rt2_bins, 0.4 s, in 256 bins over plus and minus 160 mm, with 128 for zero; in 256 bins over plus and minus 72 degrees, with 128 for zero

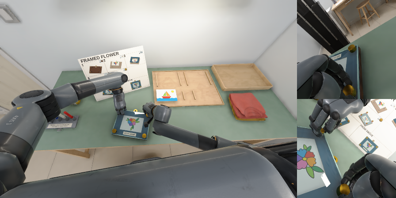R 426 -57 804, 0 1 -100, 93 36 1, 16, tips 16 30 123, 25 64 124, 6 61 123, -14 43 56. L 485 118 803, 0 1 -100, 99 14 0, 16, tips 17 -30 124, 25 -64 124, 6 -60 124, -14 -43 57. Base. Head -9 57. Camera 120 -11 1469, 54 -8 -84, -16 -99 0

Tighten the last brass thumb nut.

0 127 128 130 128 128 172 197 127 120 130 129 134 129 128 133 129 128 128 128 129 128 131 128 128 172 196 127 136 129 128 123 129 128 123 129 128 128 128 128 128 128 128 128
